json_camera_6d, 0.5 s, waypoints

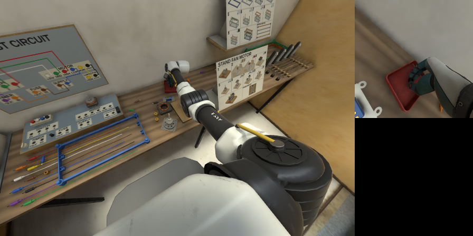R -47 -247 882, -2 55 84, -57 -69 44, 10, tips 15 33 124, 24 58 125, 7 59 125, -10 42 56, -22 41 51. Base. Head -29 55. Camera 1429, 2 -54 -84
{"arm": {"position": [-0.047, -0.247, 0.882], "rotation": [-0.821, 0.470, -0.324, -0.571, -0.693, 0.440], "gripper": 0.010, "thumb": [0.015, 0.033, 0.124], "index": [0.024, 0.058, 0.125], "middle": [0.007, 0.059, 0.125], "ring": [-0.010, 0.042, 0.056], "little": [-0.022, 0.041, 0.051]}, "base": [0.000, 0.000, 0.000], "head": [-0.507, 0.958]}

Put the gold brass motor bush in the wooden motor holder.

{"arm": {"position": [-0.047, -0.247, 0.882], "rotation": [-0.821, 0.469, -0.325, -0.570, -0.691, 0.444], "gripper": 0.024, "thumb": [0.015, 0.027, 0.124], "index": [0.024, 0.067, 0.125], "middle": [0.007, 0.067, 0.125], "ring": [-0.010, 0.040, 0.064], "little": [-0.021, 0.038, 0.057]}, "base": [0.000, 0.000, 0.000], "head": [-0.508, 0.958]}
